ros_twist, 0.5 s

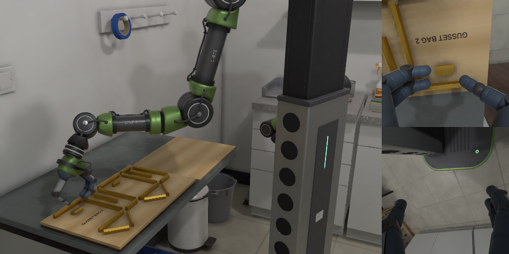R 71 -221 715, -28 0 -96, 96 0 -28, 126, tips 0 -75 146, 12 74 147, -12 74 147. L 270 667 862, -7 -2 -100, -15 99 -1, 41, tips 0 29 129, 12 -29 130, -12 -29 130. Base. Camera -803 1182 1484, 70 -64 -32, -68 -73 -1

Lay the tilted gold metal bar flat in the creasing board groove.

right_twist: {linear: {x: 0.000, y: 0.000, z: 0.000}, angular: {x: 0.00, y: 0.00, z: 0.00}}
right_gripper: {position: 0.126}
right_thumb: {thumb_x: 0.000, thumb_y: 0.000, thumb_z: 0.000}
right_index: {index_x: 0.000, index_y: 0.000, index_z: 0.000}
right_middle: {middle_x: 0.000, middle_y: 0.000, middle_z: 0.000}
left_twist: {linear: {x: -0.001, y: 0.000, z: -0.022}, angular: {x: 0.00, y: 0.00, z: 0.00}}
left_gripper: {position: 0.045}
left_thumb: {thumb_x: 0.000, thumb_y: 0.000, thumb_z: 0.000}
left_index: {index_x: 0.000, index_y: 0.000, index_z: 0.000}
left_middle: {middle_x: 0.000, middle_y: 0.000, middle_z: 0.000}
cmd_vel: {linear: {x: 0.000, y: 0.000}, angular: {z: 0.000}}
